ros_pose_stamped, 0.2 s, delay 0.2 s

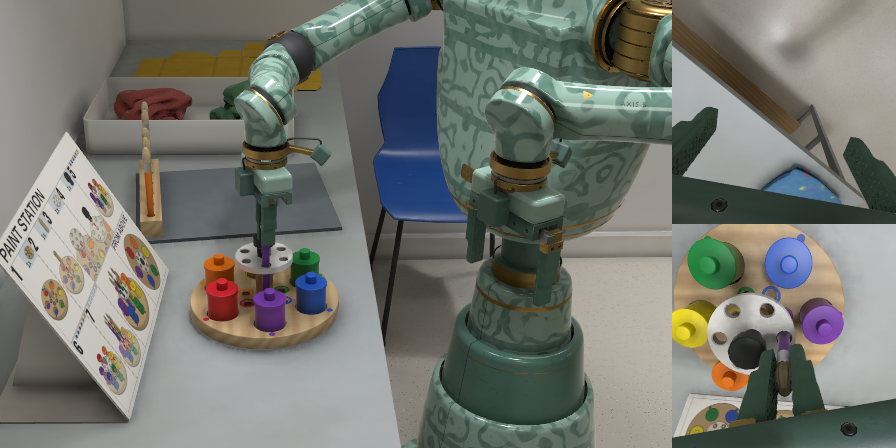R 505 -64 157, 2 0 -100, 19 98 1, 12. L 409 370 272, 1 0 -100, 0 100 0, 110. Base. Camera 1136 1109 843, -49 -75 -45, -84 54 1
right_pose: {position: {x: 0.5051, y: -0.0643, z: 0.1567}, orientation: {x: 0.095, y: 0.995, z: 0.003, w: 0.010}}
right_gripper: {position: 0.0121}
left_pose: {position: {x: 0.4094, y: 0.3700, z: 0.2720}, orientation: {x: 0.000, y: 1.000, z: -0.001, w: 0.005}}
left_gripper: {position: 0.1100}
base: {forward: 0.0000, left: 0.0000, turn_left: 0.000}

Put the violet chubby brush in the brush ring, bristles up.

right_pose: {position: {x: 0.5056, y: -0.0642, z: 0.1562}, orientation: {x: 0.095, y: 0.995, z: 0.003, w: 0.010}}
right_gripper: {position: 0.0226}
left_pose: {position: {x: 0.4096, y: 0.3698, z: 0.2719}, orientation: {x: 0.000, y: 1.000, z: -0.001, w: 0.004}}
base: {forward: 0.0001, left: 0.0000, turn_left: 0.000}
